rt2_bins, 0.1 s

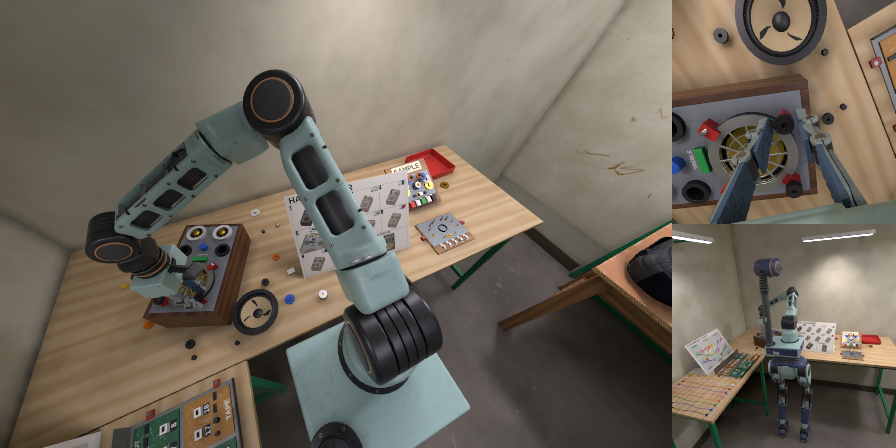R 340 359 954, 0 0 -100, -97 26 0, 33. Base. Head -24 52. Camera -11 104 1548, 56 -25 -79, -41 -91 0

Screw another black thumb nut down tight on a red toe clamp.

0 128 128 128 128 128 128 231 128 128 128 128 128
